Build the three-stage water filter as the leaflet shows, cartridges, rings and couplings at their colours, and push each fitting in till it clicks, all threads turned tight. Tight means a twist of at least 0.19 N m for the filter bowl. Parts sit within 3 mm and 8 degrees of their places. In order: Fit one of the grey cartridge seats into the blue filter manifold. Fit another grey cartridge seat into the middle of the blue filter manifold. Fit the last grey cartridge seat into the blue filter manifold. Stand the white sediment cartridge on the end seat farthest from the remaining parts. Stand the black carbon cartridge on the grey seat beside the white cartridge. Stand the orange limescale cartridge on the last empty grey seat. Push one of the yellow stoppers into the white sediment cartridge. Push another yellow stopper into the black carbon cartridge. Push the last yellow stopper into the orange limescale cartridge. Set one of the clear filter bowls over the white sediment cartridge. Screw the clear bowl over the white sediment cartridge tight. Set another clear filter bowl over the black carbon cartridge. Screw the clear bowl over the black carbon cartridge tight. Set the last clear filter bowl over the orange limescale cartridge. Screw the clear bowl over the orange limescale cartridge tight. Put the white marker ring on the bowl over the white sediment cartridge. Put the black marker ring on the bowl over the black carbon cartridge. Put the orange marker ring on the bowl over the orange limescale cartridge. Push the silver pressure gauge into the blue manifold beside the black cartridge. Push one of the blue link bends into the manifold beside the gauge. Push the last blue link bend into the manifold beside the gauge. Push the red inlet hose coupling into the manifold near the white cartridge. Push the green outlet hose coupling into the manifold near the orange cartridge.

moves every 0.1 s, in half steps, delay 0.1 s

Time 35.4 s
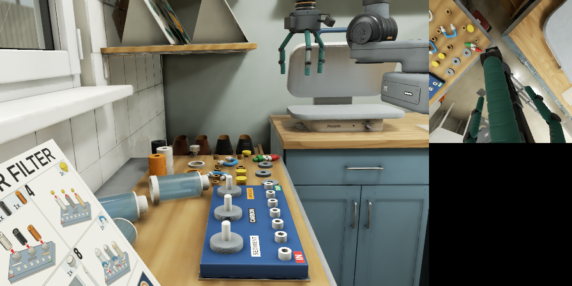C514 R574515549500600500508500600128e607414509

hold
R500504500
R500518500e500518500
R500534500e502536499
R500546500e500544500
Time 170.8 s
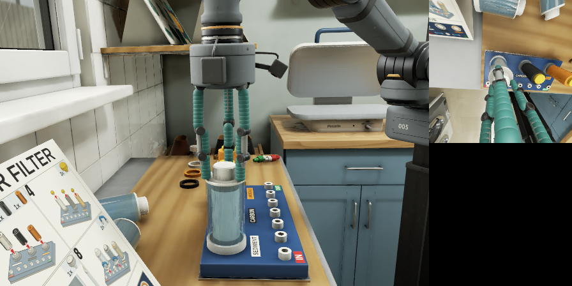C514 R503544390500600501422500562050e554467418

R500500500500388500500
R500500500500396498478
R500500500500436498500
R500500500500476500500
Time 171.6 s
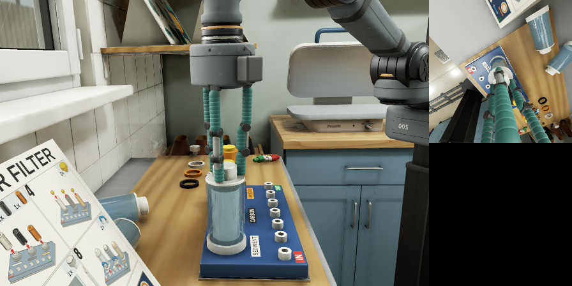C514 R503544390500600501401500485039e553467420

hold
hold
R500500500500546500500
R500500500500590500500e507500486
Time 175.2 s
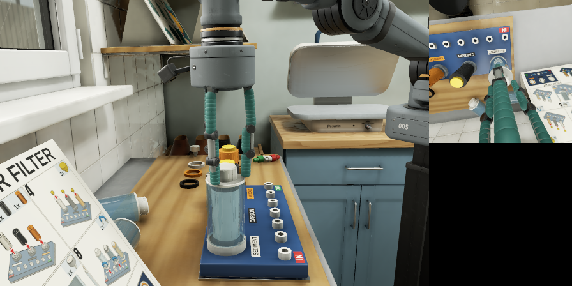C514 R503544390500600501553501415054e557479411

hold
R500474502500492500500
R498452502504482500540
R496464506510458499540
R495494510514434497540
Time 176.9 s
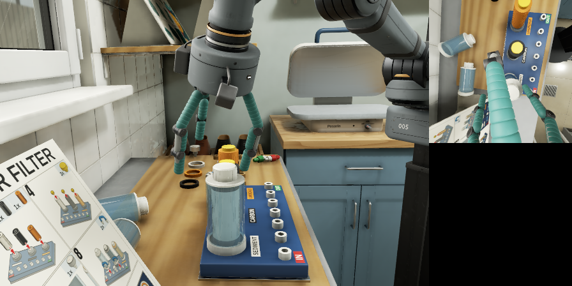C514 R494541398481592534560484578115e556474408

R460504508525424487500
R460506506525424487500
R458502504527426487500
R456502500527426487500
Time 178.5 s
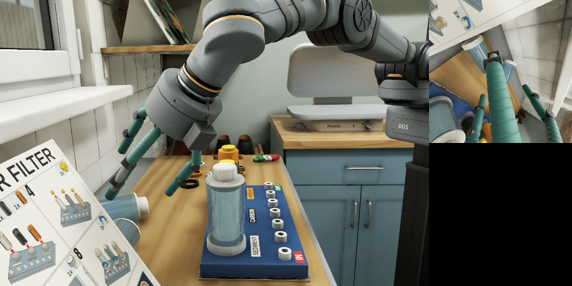C514 R464548392443577530418452469115e552484406

R500512502537434482500
R502512502537434482500
R500514502537432482500
R500516498539432484500
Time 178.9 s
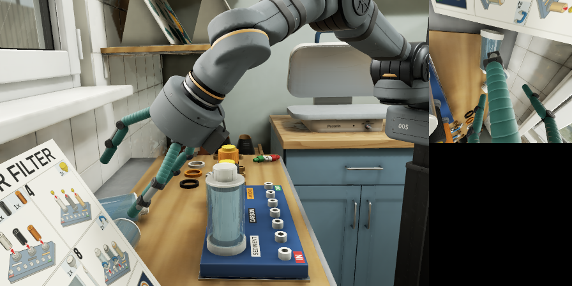C514 R464552392440577521448482417115e552477412

R498520494539432486500
R499526486539432488500
R497530484539432490500
R497532482537432492500
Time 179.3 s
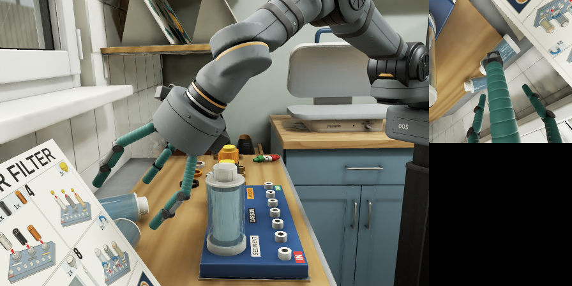C514 R464557390438578513496513401115e552476414

R495530486530440494500
R491530487524452493500
R486526493514472497500
R486522497
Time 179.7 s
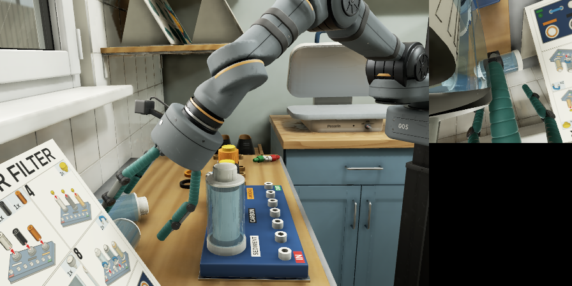C514 R462563387439579506530530410115e550478415

R490512499500498500500
R494506502
R496502500
hold
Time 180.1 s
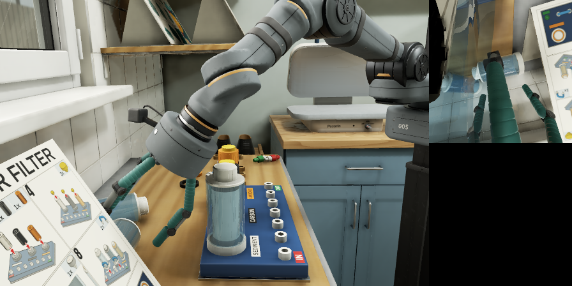C514 R460565387439579505532531411115e548481415

hold
hold
R488514501500502500500
R476530503
R470540502
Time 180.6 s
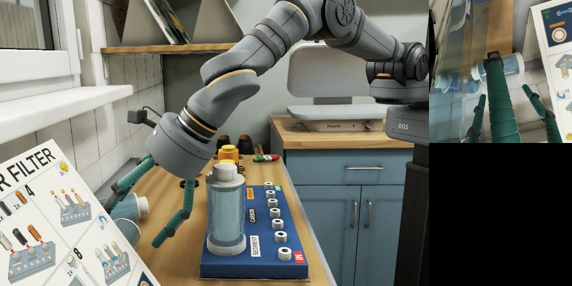C514 R459566387439579505532531410115e548483414

R470536502
R474530503500502502500
R480524503
R488514499
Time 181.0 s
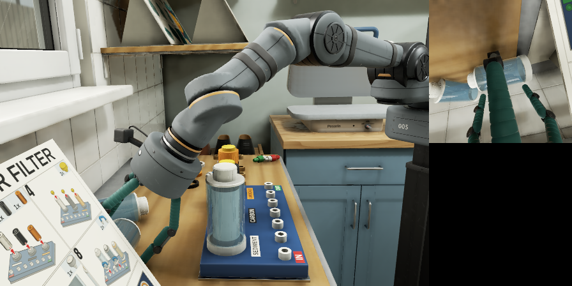C514 R453574388439579506531531410115e544494414

R492506500500500502463
hold
hold
hold
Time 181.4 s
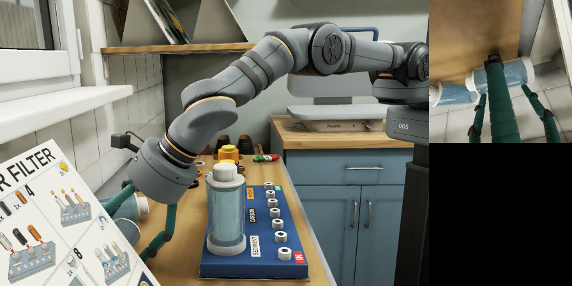C514 R452576388439579506531531410107e543497413

hold
R500504496500500500500
hold
hold
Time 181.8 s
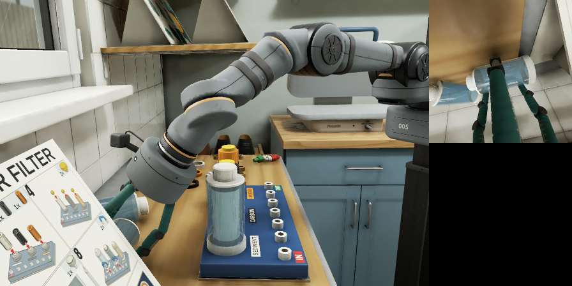C514 R452576388439579506531531410092e543497414

hold
hold
R508476496
R518444497502502502500
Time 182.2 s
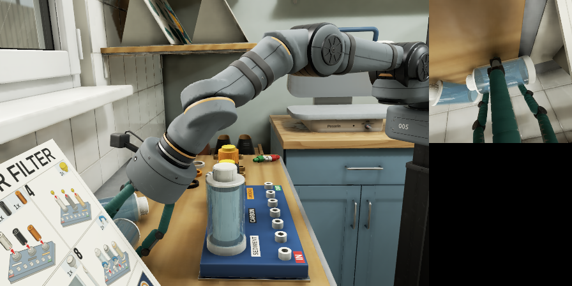C514 R452576388439579507531531410091e543497414

R536414502512508509500
R556402505519514517500
R566398494525516521500
R569406484529516524500
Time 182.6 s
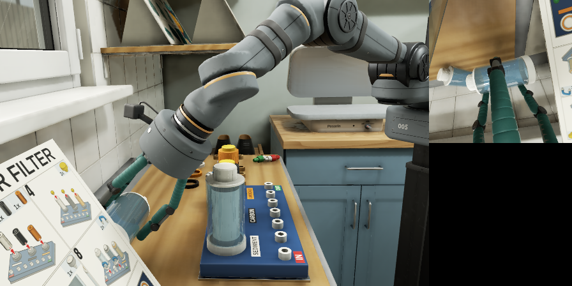C514 R460557389433572517522541412091e554478409

R574420466531512524500
R579432452535504524500
R583450441541490522500
R588464433547478519500
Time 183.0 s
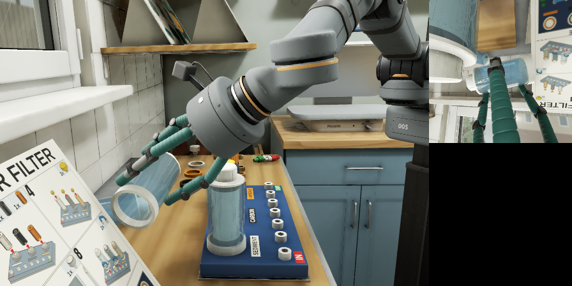C514 R476541381423554534510563423091e568475395

R593464441551468515500
R599458455549460511500
R604452466546458509500e574450498
R606452474544458508500e572452508
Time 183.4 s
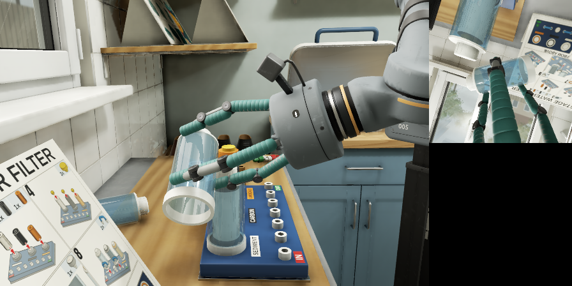C514 R494534370411535529517585450091e580470389

R602450472543458510500
R600448468539460510500
R594450467535464510500
R584454473530466510500
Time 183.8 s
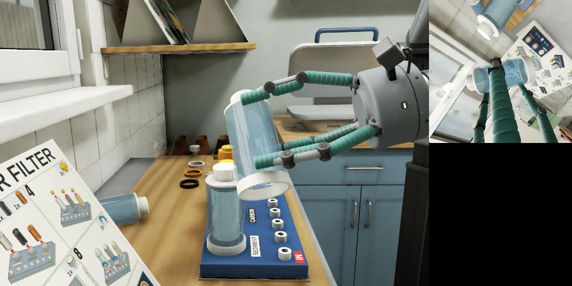C514 R519522362402522504521597489091e599457393

R561466479524474507500
R539476488516484505500
R518490493
R506496496502498502500
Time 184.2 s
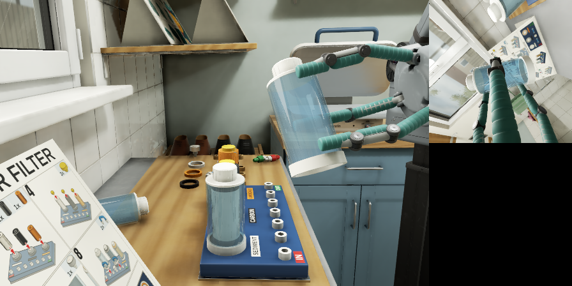C514 R530516359402518490517598507091e606452397

hold
hold
hold
R500500500
B500500497
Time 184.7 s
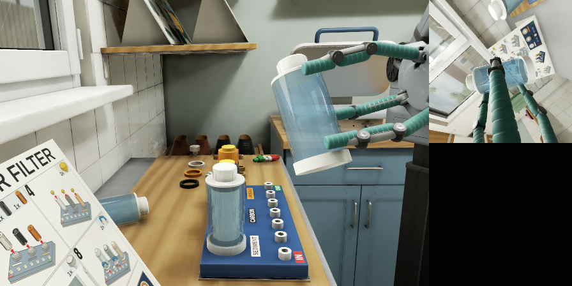C514 R531515359402517490516598507091e606452396

B500500487
B500500474
B500500461
B500500450
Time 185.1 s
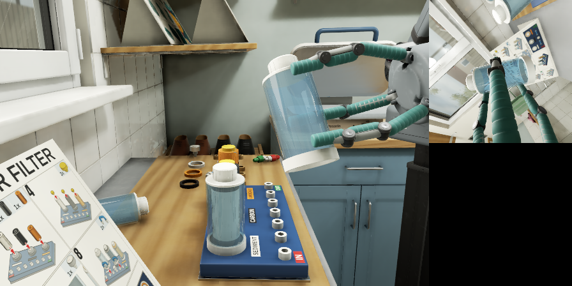C514 R525516365402517495517598506091e600452400

B500500440
B500500432
B500500427
B500500425
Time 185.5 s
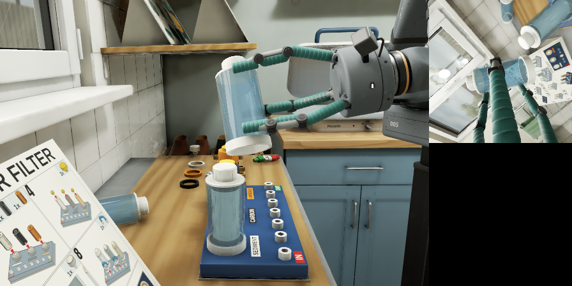C514 R506516391402517514518598503091e586452412

B500500427
B500500429
B500500435
B500500443
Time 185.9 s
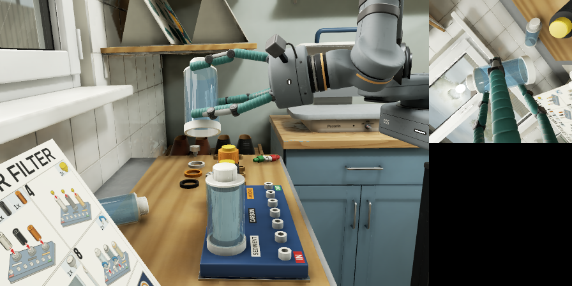C514 R492516421407517532518598499091e576452423

B500500452
B500500465
B500500477
hold
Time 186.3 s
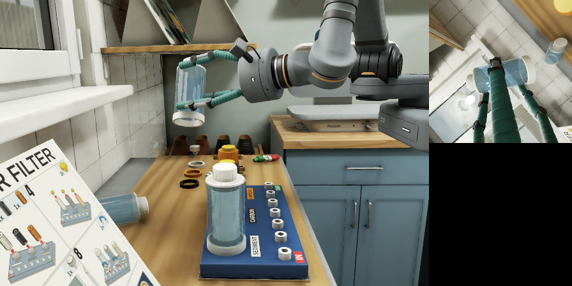C514 R485516446413517546518598497091e568452436

hold
hold
R521506469512490500500 B500500499
R540514438526480501500
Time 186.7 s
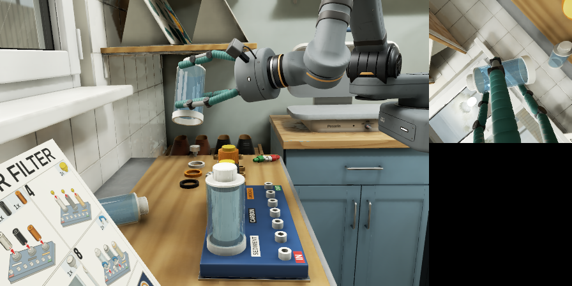C514 R485516447413517547517598497091e568452436

R557522416536476502500
R565528407543474502500
R567530406545472501500
R562530413542474500500
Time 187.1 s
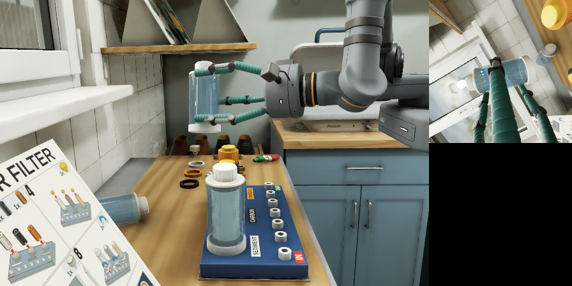C514 R498521429405505532514595528091e576462417

R545530435532480499500
R527532460521488499500
R512528481509494499500
R503520493
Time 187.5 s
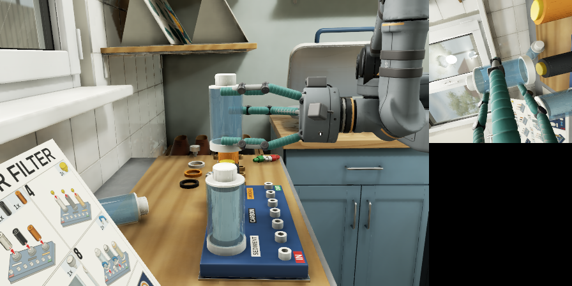C514 R506527417402499520509587549091e580469407

R500512500
hold
R499502503
hold
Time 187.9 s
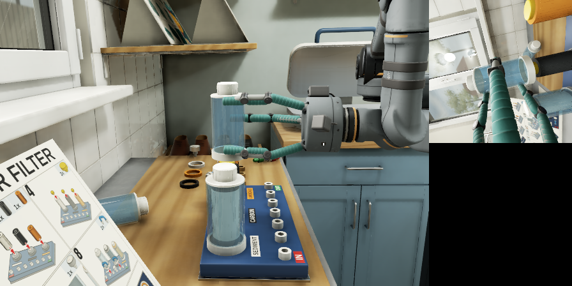C514 R507530416402499519509587549091e580472405

R500500500
hold
hold
hold
R497522499
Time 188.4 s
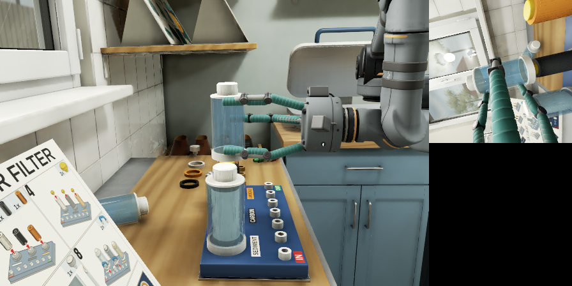C514 R507530416402500519509587549091e580472405

R493546497498500501500
R493566497
R497576499
R502580499
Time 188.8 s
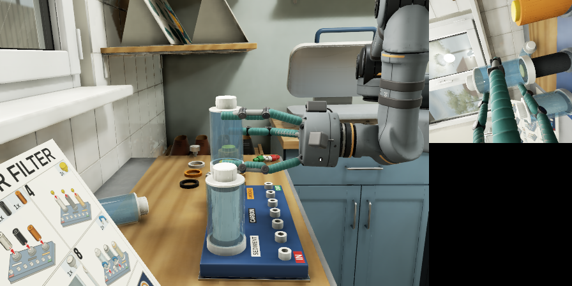C514 R506539416402499520509587549091e578481402

R502576499
R500558500
R498536501
R500520500
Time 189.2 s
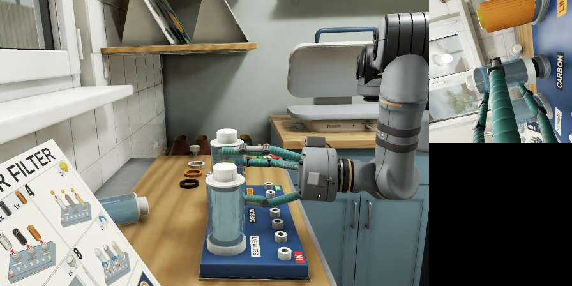C514 R506554416402498519508587549091e577497397

R500510500
hold
hold
hold
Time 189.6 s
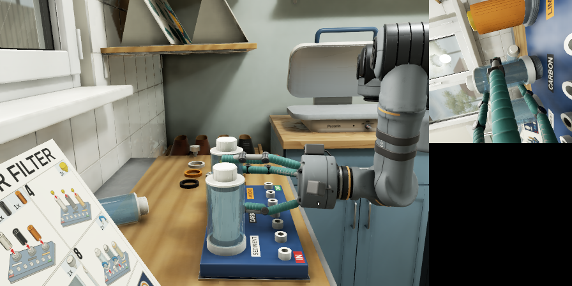C514 R506557416402499519509587548091e576499397

R501502502
R501506502
R501508502
R500508500
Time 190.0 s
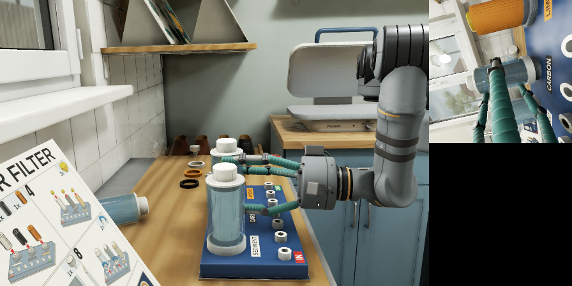C514 R506558416402499519509587549091e576500397

R502510499
R502510499
R500510500
R500500500
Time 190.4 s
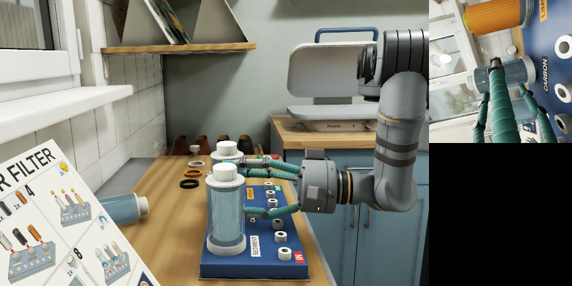C514 R506559416402499519509587549091e576502396

hold
hold
hold
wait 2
R500500500499500498528
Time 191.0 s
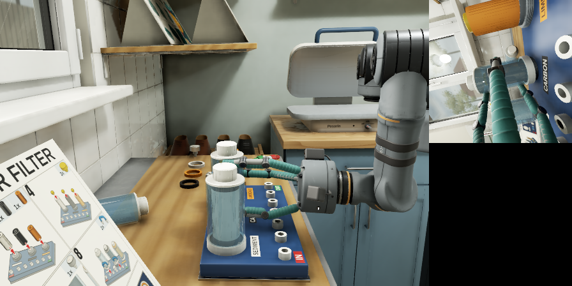C514 R506559416402499519509587549091e576502396

hold
hold
hold
hold
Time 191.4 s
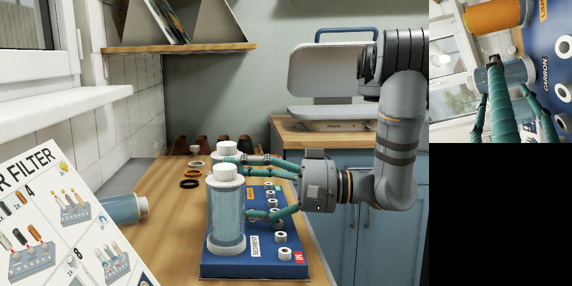C514 R506559416402499519509587548108e576501396

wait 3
R502502499
hold
hold
R525478494
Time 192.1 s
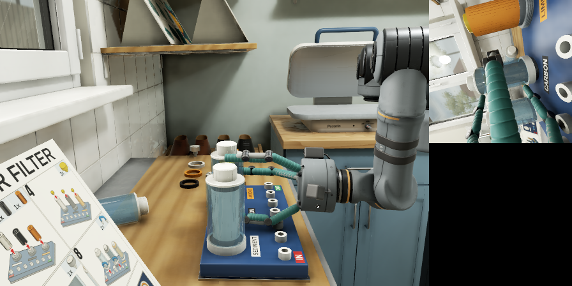C514 R506559416402500520509587548119e576501396

R548452490500500500500
R558432488493508500500
R551426495482518501460
R523432503466534502460
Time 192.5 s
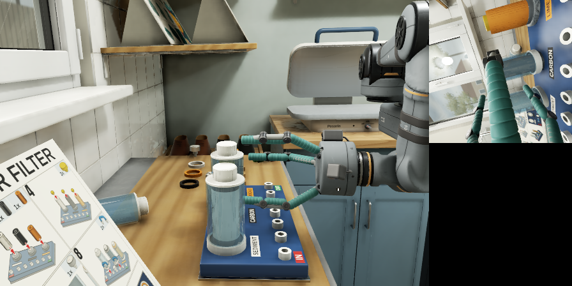C514 R515549414403501523511589544119e584492394

R497442511453550500460
R487448513446556500460
R486450511444554501460
R487456510444554501460
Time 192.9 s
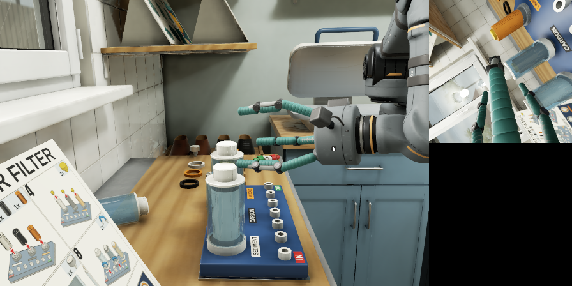C514 R515535417419518556520598499089e583469401

R487464510447554502500
R486474508447552502500
R488482507447552502500
R488490507445552503500
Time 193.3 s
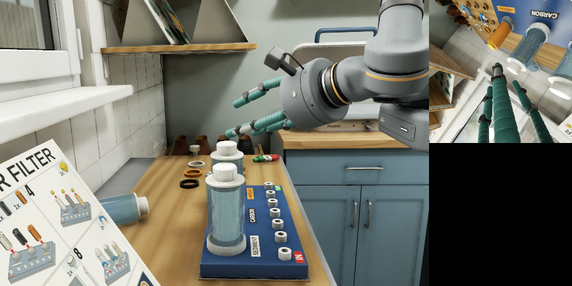C514 R513529418443541571513590459058e578464406

R487498506447552502500
R487502506447552502500
R486506504446552500500
R486506504444552501500
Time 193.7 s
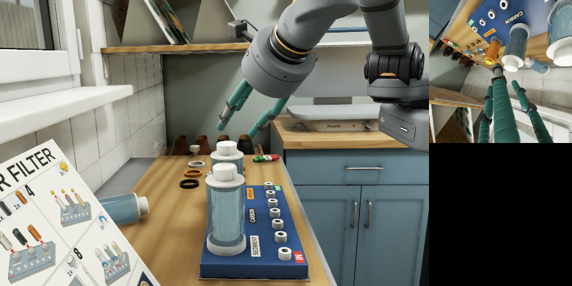C514 R510529419474573564484562423058e566462416

R486504504447552502500
R488504503447552502500
R487504501444554501500
R487502501444554501500
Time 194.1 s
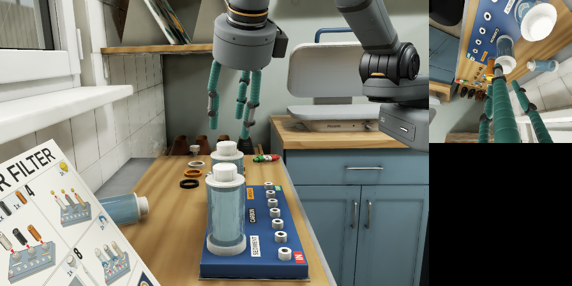C514 R508530420492591541455533417058e560460425

R485502502446552500500
R488504500453544500500
R490508499462534500500
R496514498478520499500
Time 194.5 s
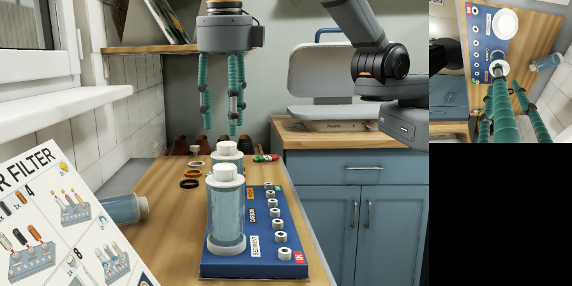C514 R504531420501600503426503433058e556454445

R500518500493508500500
R502516499
R502510499
hold
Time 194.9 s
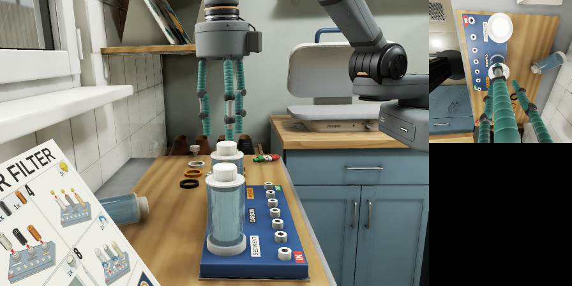C514 R504534419501600500423501436058e556454447

hold
hold
R501518502500500500492
R502536503
